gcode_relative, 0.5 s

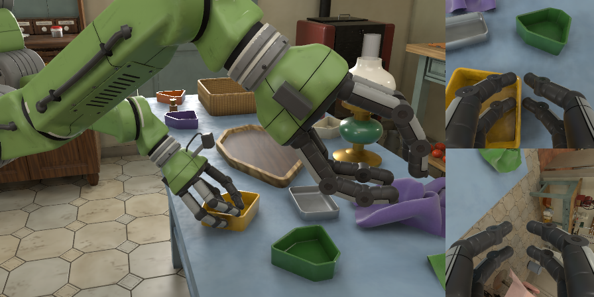R 556 -473 278, 70 -40 -59, 54 -26 80, 17, tips 18 -16 147, 18 17 147, -18 17 147, -18 -16 147. L 490 -122 39, 65 -38 -66, -50 -86 0, 8, tips 18 12 146, 18 -12 146, -18 -12 147, -18 12 147. Base. Camera 315 -772 444, 22 90 -38, 97 -25 -1

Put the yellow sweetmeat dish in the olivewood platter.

T1 G91 G1 X0.0 Y0.0 Z0.0 A0.0 B0.0 C0.0 S16.3
T2 G91 G1 X-0.1 Y-0.2 Z1.3 A0.0 B0.0 C0.0 S0.0
T2 M100 (thumb) 0.0 -5.2 0.0
T2 M100 (index) 0.0 5.9 -0.8
T2 M100 (middle) 0.0 3.9 -1.1
T2 M100 (ring) 0.0 -4.4 -1.3
